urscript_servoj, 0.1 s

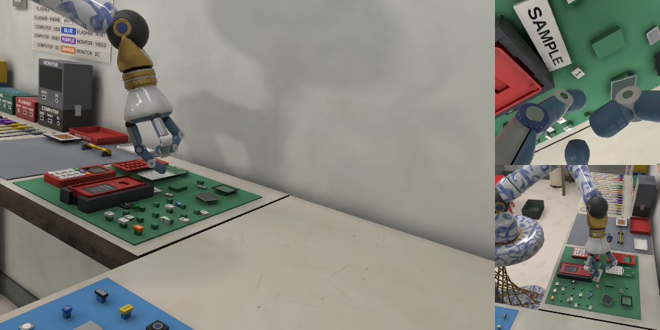R joints -38 60 -78 110 58 50 1, 500 -194 911, 8 -35 -93, 46 -82 34, 9, tips 0 0 147, 17 9 108, -16 9 108. Torso joints 520. Base. Camera -83 -678 1122, 86 45 -24, 49 -86 13
servoj([-0.6678, 1.0458, -1.3561, 1.9175, 1.0104, 0.8693, 0.0238])
rq_move(238)
set_thumb([0.000, 0.000, 0.147])
set_index([0.017, 0.009, 0.108])
set_middle([-0.016, 0.009, 0.108])
set_torso([0.520])
set_base([0.000, 0.000, 0.0000])

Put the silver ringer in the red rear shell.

servoj([-0.5721, 0.9692, -1.2916, 1.8620, 0.9541, 0.9285, -0.2444])
set_index([0.017, 0.010, 0.108])
set_base([0.000, 0.000, 0.0002])
